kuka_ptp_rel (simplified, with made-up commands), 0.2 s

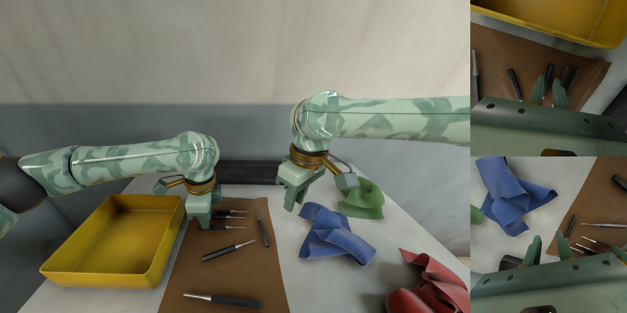R joints 131 36 -105 109 141 -102 65, 492 -143 949, 0 0 -100, -59 81 0, 29. L joints 108 26 -89 105 129 -112 25, 494 77 879, 0 0 -100, 100 0 0, 17. Torso joints 189. Base. Head 0 32. Camera 226 0 1243, 85 0 -52, 0 -100 0

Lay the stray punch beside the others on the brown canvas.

R: PTP_REL {A1 0.42, A2 -1.92, A3 -1.02, A4 0.47, A5 -0.63, A6 2.23, A7 5.47}
R: GRIP(27.8)
L: PTP_REL {A1 2.49, A2 2.37, A3 0.45, A4 0.45, A5 3.30, A6 -1.52, A7 -0.97}
